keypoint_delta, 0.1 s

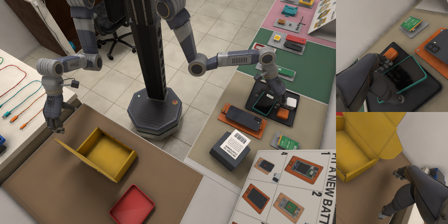R -483 673 364, 0 100 0, -24 0 -97, 96, tips 15 -12 123, 21 106 124, 4 106 125, -13 107 122, -28 104 102. L 469 756 496, -4 100 -4, -75 0 66, 88, tips 15 5 124, 21 -98 125, 4 -98 125, -13 -99 122, -27 -98 105. Base. Camera 1639, -4 86 50, 100 5 0

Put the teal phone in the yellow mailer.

R500500500500500500500500500 L501510501500501499500500499t500500500i500500500m500500500r500500500l500500500
